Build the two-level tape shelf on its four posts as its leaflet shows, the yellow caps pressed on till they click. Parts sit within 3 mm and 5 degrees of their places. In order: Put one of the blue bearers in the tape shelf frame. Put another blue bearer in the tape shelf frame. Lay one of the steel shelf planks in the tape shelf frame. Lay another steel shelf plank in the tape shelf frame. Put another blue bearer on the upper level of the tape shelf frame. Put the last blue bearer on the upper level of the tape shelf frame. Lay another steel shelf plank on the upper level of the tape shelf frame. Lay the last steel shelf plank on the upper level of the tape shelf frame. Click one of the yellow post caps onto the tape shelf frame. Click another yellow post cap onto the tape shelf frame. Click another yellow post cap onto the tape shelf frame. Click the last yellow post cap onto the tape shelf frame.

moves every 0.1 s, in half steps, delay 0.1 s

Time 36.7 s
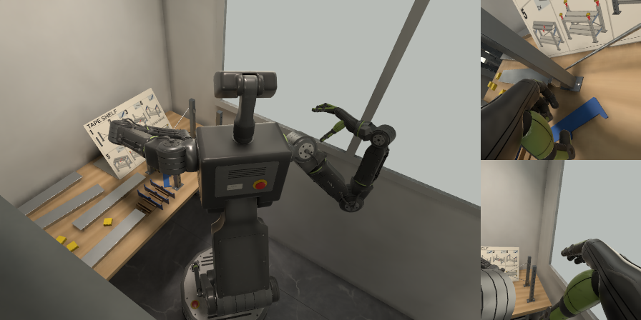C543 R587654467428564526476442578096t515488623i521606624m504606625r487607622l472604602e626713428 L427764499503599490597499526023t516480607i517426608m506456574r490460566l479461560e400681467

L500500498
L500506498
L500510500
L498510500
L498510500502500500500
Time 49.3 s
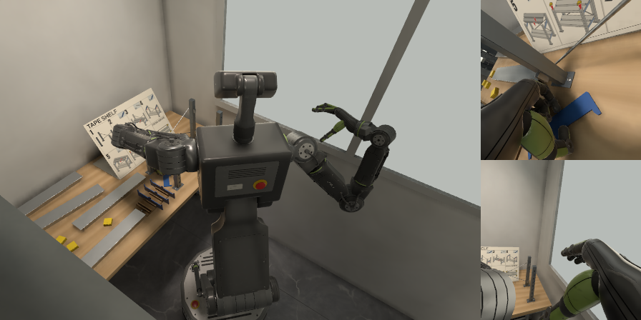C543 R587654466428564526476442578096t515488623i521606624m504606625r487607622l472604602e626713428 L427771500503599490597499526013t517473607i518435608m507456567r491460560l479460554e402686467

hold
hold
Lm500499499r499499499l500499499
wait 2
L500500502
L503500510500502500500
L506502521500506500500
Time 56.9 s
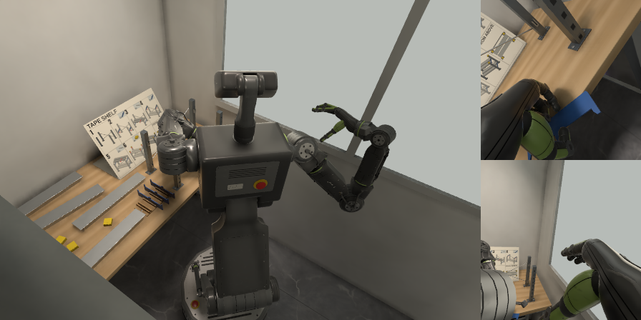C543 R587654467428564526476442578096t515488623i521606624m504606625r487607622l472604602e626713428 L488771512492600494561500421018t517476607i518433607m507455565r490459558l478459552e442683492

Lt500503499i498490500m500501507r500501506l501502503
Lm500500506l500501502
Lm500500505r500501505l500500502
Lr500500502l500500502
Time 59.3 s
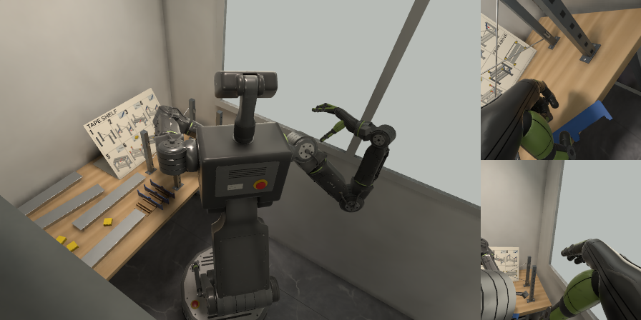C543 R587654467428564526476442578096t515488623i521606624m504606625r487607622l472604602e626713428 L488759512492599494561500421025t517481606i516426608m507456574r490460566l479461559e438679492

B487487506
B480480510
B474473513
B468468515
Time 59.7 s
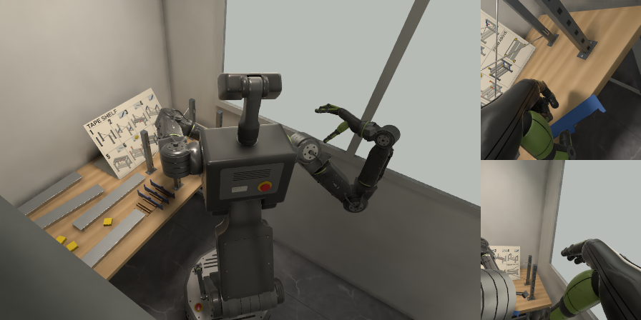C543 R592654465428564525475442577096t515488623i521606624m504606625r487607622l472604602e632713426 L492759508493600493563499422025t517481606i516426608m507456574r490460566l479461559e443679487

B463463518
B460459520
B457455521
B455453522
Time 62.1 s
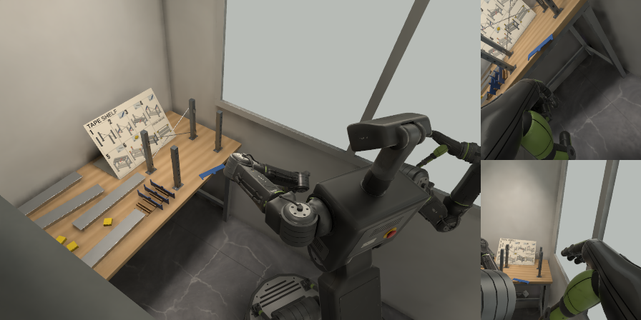C543 R665654438423564508458442570096t515488623i521606624m504606625r487607622l472604602e712713411 L558759458494600492579500438025t517481606i516426608m507456574r490460566l479461559e513679427

hold
hold
R500504498 L500504498
R498512498e500514500 L498512498e500514500
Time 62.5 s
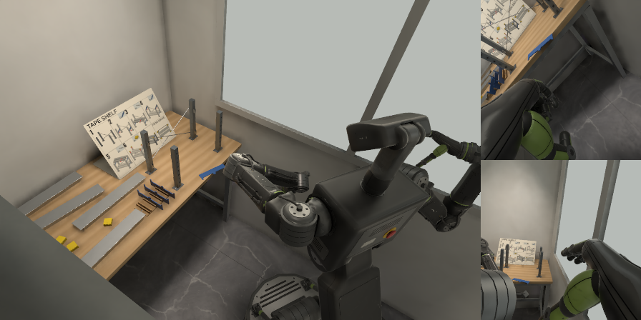C543 R665654438424564508458442570096t515488623i521606624m504606625r487607622l472604602e712713411 L557759458494600492579500438025t517481606i516426608m507456574r490460566l479461559e513679427

R498518498e502522502 L498520498e500522500
R498524498e502528502 L498526498e500528500
R498530498e500534500 L500530500e502532502
R498540498e498542498 L498538500e502540500
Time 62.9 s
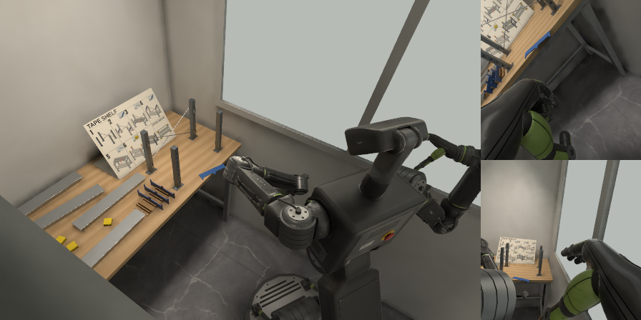C543 R665659438424564508458442570096t515488623i521606624m504606625r487607622l472604602e712717411 L557763458495600492579500438025t517481606i516426608m507456574r490460566l479461559e513684427

R498544498e494546496 L498544498e502544500
R498546498e492548495 L498546498e502544500
R498544498e496546498 L500544500e502544500
R498540500e500542500 L500542500e502544500
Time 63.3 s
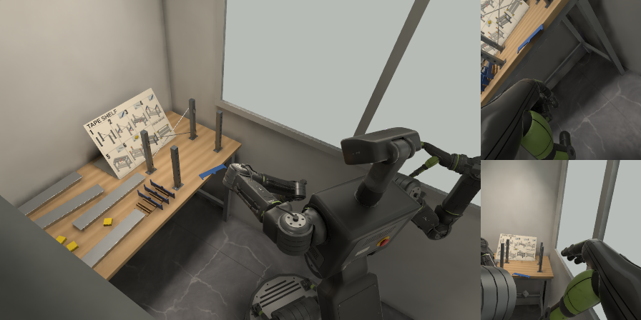C543 R665669438423564508458442570096t515488623i521606624m504606625r487607622l472604602e710727410 L557773458494600492579500438025t517481606i516426608m507456574r490460566l479461559e513693427

R498538500e500540500 L498540498e502542500
R498534498e502538502 L498536498e500538500
R498536498e502538500 L498536500e500538500
R498538500e500542500 L498540500e502540500
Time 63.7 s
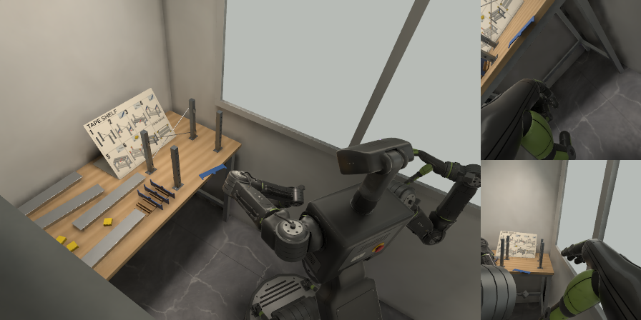C543 R665678438423564508458442570096t515488623i521606624m504606625r487607622l472604602e710736410 L557782458494600492579500438025t517481606i516426608m507456574r490460566l479461559e513702427

R498538500e500540500 L498538500e502540500
R498536500e502538500 L500536500e500538500
R498538500e500540500 L500540500e502540500
R498538498e500540500 L498540498e502540500
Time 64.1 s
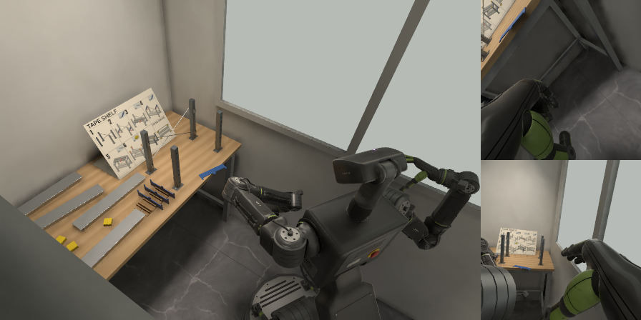C543 R665687438423564508458442570096t515488623i521606624m504606625r487607622l472604602e711745410 L557791458494600492579500438025t517481606i516426608m507456574r490460566l479461559e513711427

R496538498e500540500 L498538498e500540500
R496540500e500542500 L498540500e500540500
R498538500e500540500 L498540500e502540500
R498536500e500540500 L498538500e500540500
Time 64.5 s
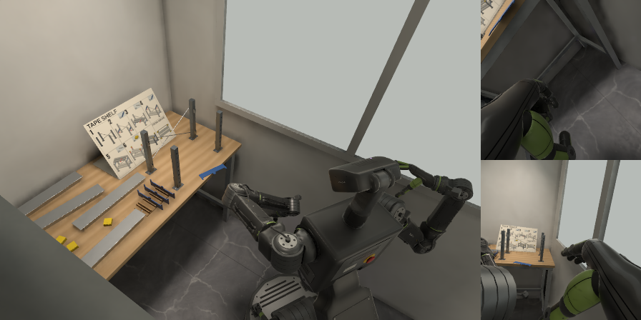C543 R665696438424564508458442570096t515488623i521606624m504606625r487607622l472604602e710754410 L557800458494600492579500438025t517481606i516426608m507456574r490460566l479461559e514720427

R498536500e500538500 L498536500e500538500
R498536500e500538500 L500536500e502538500
R498534500e500538500 L500536500e502538500
R498534500e500538500 L498536500e502538500
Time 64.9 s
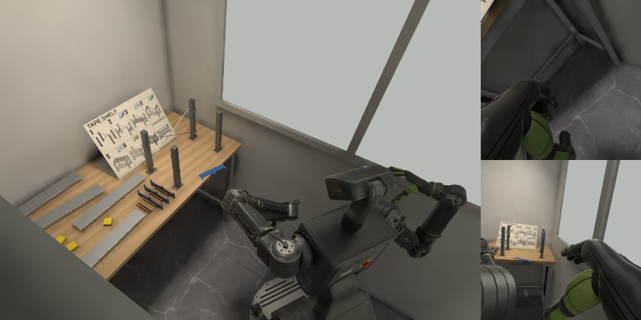C543 R665704438423564508458442570096t515488623i521606624m504606625r487607622l472604602e710763410 L557809458494600492579500438025t517481606i516426608m507456574r490460566l479461559e513729427

R498536500e500538500 L498536500e500536500
R498538500e500540500 L498538500e502538500
R498538500e500540500 L500540500e502540500
R498536500e502538502 L500538500e502540500
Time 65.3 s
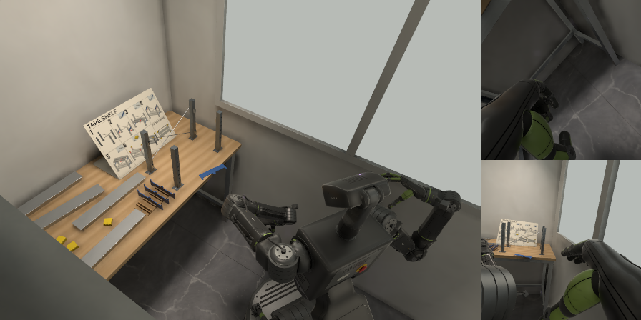C543 R665713438423564508458442570096t515488623i521606624m504606625r487607622l472604602e710771410 L557817458494600492579500438025t517481606i516426608m507456574r490460566l479461559e513737427

R496538502e500540500 L498538500e500540500
R496538502e500540500 L498538500e500540500
R498538500e500540500 L498540500e502540500
R498538500e500540500 L498540500e502540500
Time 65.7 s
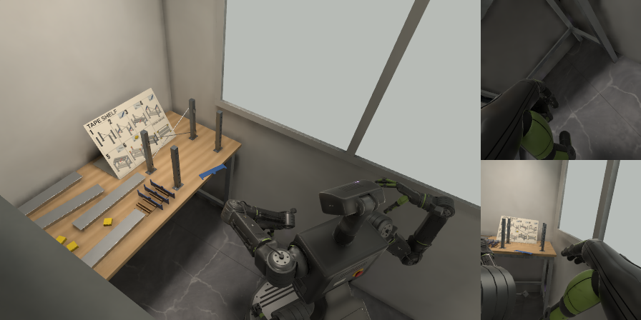C543 R665722438423564508458442570096t515488623i521606624m504606625r487607622l472604602e710780410 L557826458494600492579500438025t517481606i516426608m507456574r490460566l479461559e513746427

R498538500e500540500 L498540500e502540500
R498536500e502538500 L500538502e500538500
R498536500e502540500 L500538502e500538500
R498536502e502538502 L498536500e500538500
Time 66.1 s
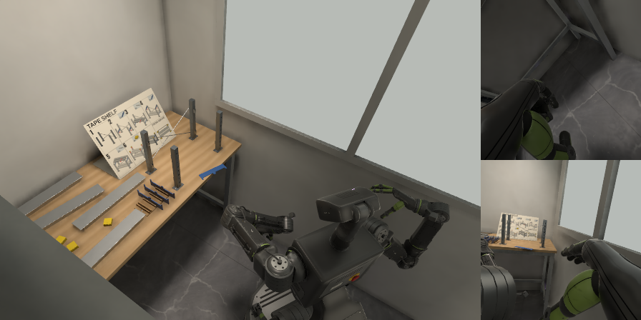C543 R665730438423564508458441570096t515488623i521606624m504606625r487607622l472604602e711788410 L557835458494600492579500438025t517481606i516426608m507456574r490460566l479461559e514755427

R498530502e506532504 L498530500e498534500
R498522500e508526505 L498522500e498528502
R496516500e504518502 L498516500
R496508500 L498508502
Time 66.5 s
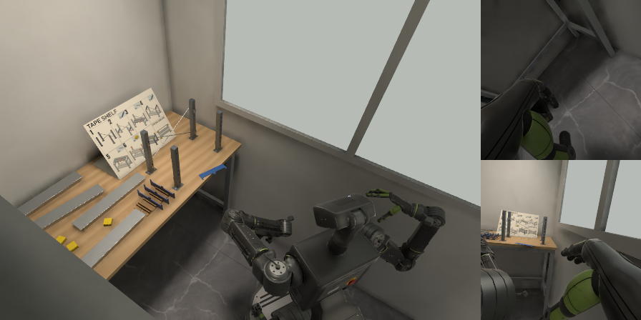C543 R665737438423564508458441570096t515488623i521606624m504606625r487607622l472604602e712796411 L557842458494600492579500438025t517481606i516426608m507456574r490460566l479461559e513762427

hold
hold
hold
hold
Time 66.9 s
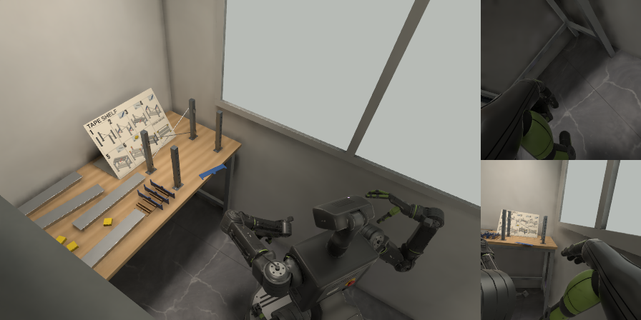C543 R665738438423564508458442570096t515488623i521606624m504606625r487607622l472604602e712797411 L557843458494600492579500438025t517481606i516426608m507456574r490460566l479461559e513763427

Lt500500501i500499502m500500501
Lt501504509i500493510m499499512
Lt501514516i501481516m498486535
Lt499525516i505474514m499463547
Lt500526508i507479506m501443537
Lt499516501i506492501m502451517
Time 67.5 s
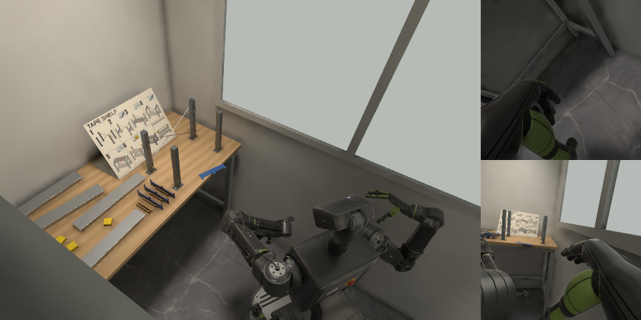C543 R665738438423564508458442570096t515488623i521606624m504606625r487607622l472604602e712797411 L557843458494600492579500438055t517495622i517406624m505445609r490460566l479461559e513763427

Lt499508498i503496499m501471502
Lt498503499m500489499
hold
hold
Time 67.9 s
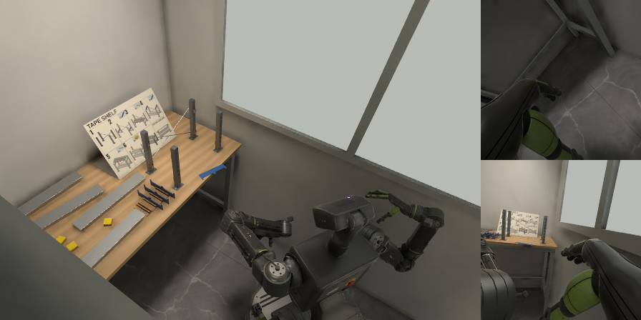C543 R665738438423564508458442570096t515488623i521606624m504606625r487607622l472604602e712797411 L557843458494600492579500438096t516512623i523395624m506395625r490460566l479461559e513763427

hold
L496488502t500486501i501511501m500509500
L494472506504502502500t500483501i501515501m500512500
L487448509506506504500t500484501i500513500m500512500
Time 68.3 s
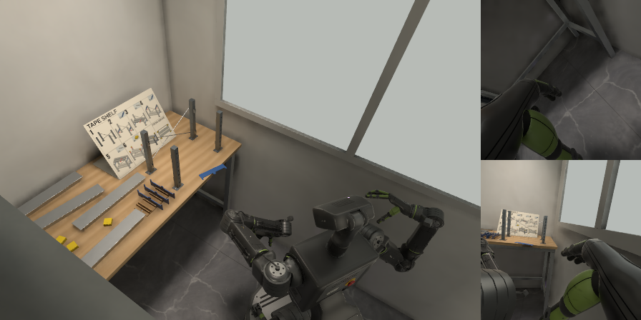C543 R665738438423564508458442570096t515488623i521606624m504606625r487607622l472604602e712797411 L557841458494600493578500438091t515505624i524401626m506399625r490460566l479461559e513763427

L481428513508506505500t500487500i500511500m500512500
L477412516510506505500t500486500i500512500m500512500e476438494
L475402516510508505500t500487500i500513500m500512500e475428490
Re498500498 L475400516510510507500t500489500i500512500m500512500e475428486
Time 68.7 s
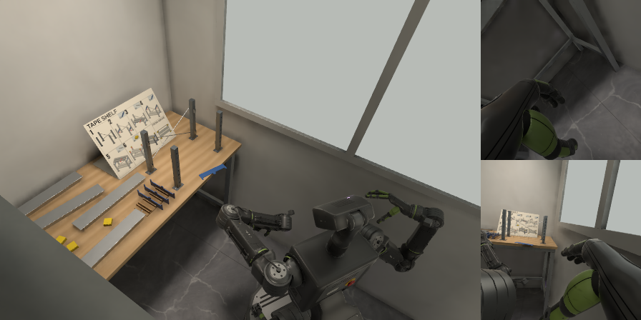C543 R665739438423564508458442570096t515488623i521606624m504606625r487607622l472604602e712797411 L553824462490600500575507434056t515487624i524417625m506414625r490460566l479461559e509753426

L475400518512508507500t500491500i500511500m500512500e477432482
L475402518512508507500t500497500i500505500m500511500e480434478
L475400518510508507500t500498500i500505500m500505500e476432472
L473402518510508507500t500501500i500501500m500501500e478438468
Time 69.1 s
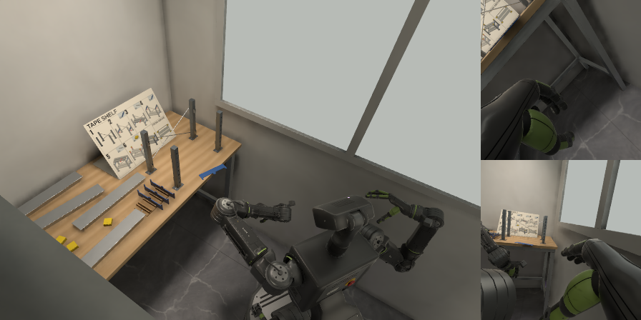C543 R665739438423564508458442570096t515488623i521606624m504606625r487607622l472604602e712797411 L547801466485598509570517430034t515478624i524429625m506429625r490460566l479461559e503737422

L470402522512508507500t501491498i499506499m500503499r500500499e477444464
L468404526514508507500t500498500i500501500m500502500r500500501e479448462
L464410529513508509500t501489498i499506499m500506499r500500499l500500499e481452462
L459416535513508511500t499503501i500499501m500499501r500500501l500500501e483460463
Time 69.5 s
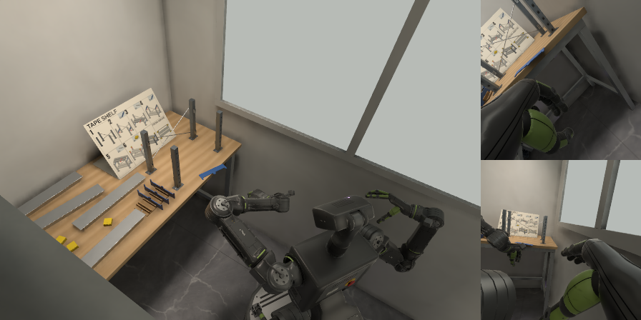C543 R665738438423564508458441570096t515488623i521606624m504606625r487607622l472604602e712797411 L540777472480596521563529428026t516473624i523433625m506432625r490460566l479461559e497722412

L455420541515506511500i500498501m500499501e483470465
L448430546517506511500t499505501i501496500e482478467
L442442550517506511500e484486471
L438460555517504513500r500500499e487498481
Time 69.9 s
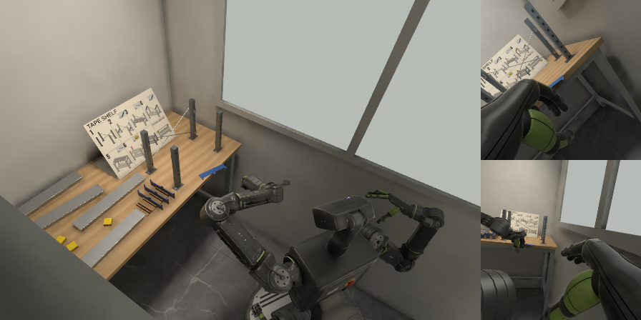C543 R665738438423564508458441570096t515488623i521606624m504606625r487607622l472604602e712797411 L531763481474591531557541429030t515475624i524431625m506431626r490460567l479461560e494717406

R498498502 L435472561519502513500e489506489
L435484563519500513500e492514497
L433492563519500513500e494522504
L435498561517500513500e495524508
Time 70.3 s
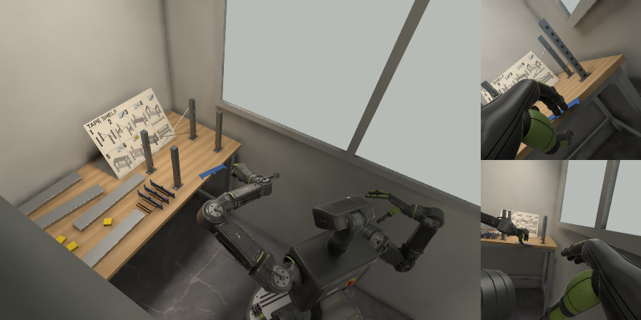C543 R665738438423564508458442570096t515488623i521606624m504606625r487607622l472604602e712797411 L515756496464582545551557436030t515475624i524430625m506431626r490460566l479461560e492719403

L442498556517500513500e497518508
L457500541513500509500e498516506
L474500526508502505500e500510504
L487500513
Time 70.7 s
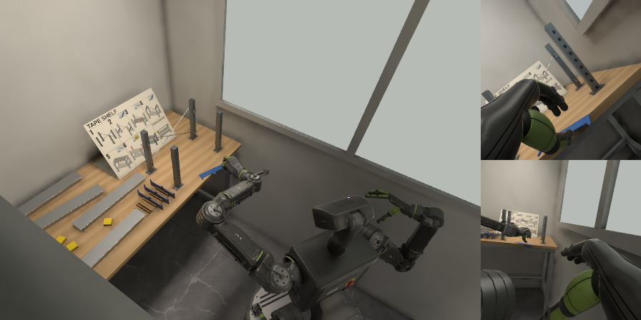C543 R665738438424564508458442570096t515488623i521606624m504606625r487607622l472604602e712797411 L505756505459575551547566441030t515475624i524430625m506431626r490460566l479461560e491722405

L496500504502500500500
hold
hold
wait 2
L498502500
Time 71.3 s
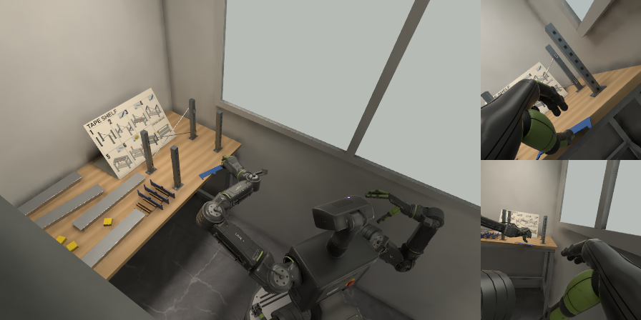C543 R665738438424564508458442570096t515488623i521606624m504606625r487607622l472604602e712797411 L504756506459575552546567441030t515475624i524430625m506431626r490460566l479461560e491722405

hold
hold
hold
L498502500504500502500
L498506498508500505500
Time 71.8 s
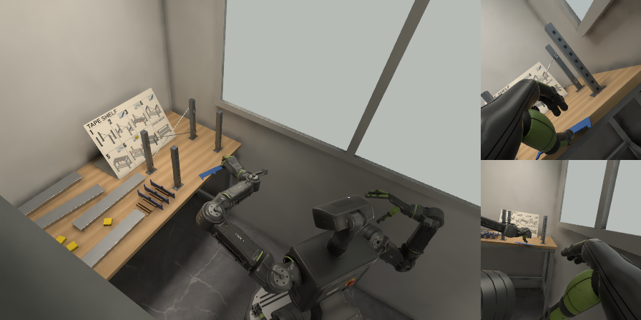C543 R665738438424564508458442570096t515488623i521606624m504606625r487607622l472604602e712797411 L504756506459575552546567441030t515475624i524430625m506431626r490460566l479461560e491723405

L496512496511500509500
L496516496517498513500
L496520494521498518500
L498522494523500518500e501526512
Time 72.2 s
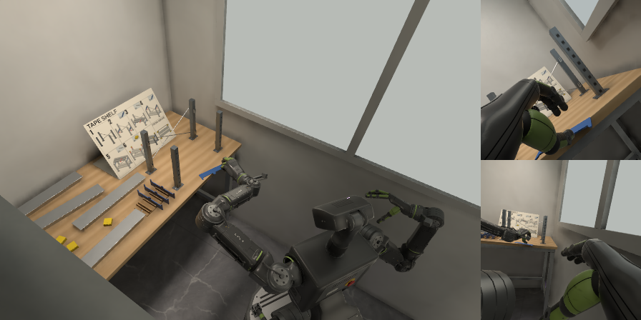C543 R665738438423564508458442570096t515488623i521606624m504606625r487607622l472604602e712797411 L504758506453566558541575448030t515475624i524430625m506431626r490460566l479461560e491726406

L496522494525500518500e503526514
L496522494525500520500e505530516
L496522494525500520500e505534516
L494522494525500518500
